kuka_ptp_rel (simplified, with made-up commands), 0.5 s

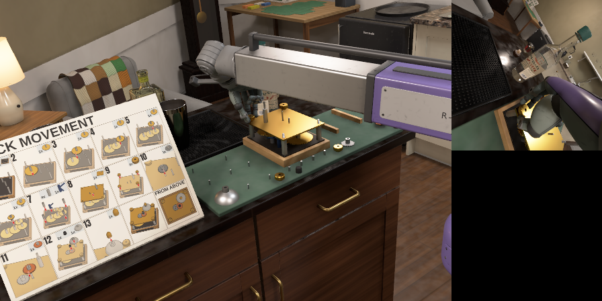R joints -36 93 300 -39 -93 69, 747 375 102, -13 -16 -98, 78 -62 0, 21, tips 14 29 122, 25 65 123, 6 66 123, -8 30 70, -16 30 60. Torso joints 710. Base. Camera -412 626 599, 88 -13 -45, -21 -97 -12

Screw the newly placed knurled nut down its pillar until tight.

PTP_REL {A1 0.14, A2 0.11, A3 -16.5, A4 0.45, A5 5.22, A6 -6.86}
GRIP(29.6)
SET_thumb({thumb_x 0.9, thumb_y -4.0, thumb_z -0.3})
SET_index({index_x -1.0, index_y 3.3, index_z 0.2})
SET_middle({middle_x 0.1, middle_y 3.3, middle_z 0.0})
SET_ring({ring_x -0.9, ring_y -0.1, ring_z 4.9})
SET_little({little_x -1.2, little_y 1.0, little_z 4.8})
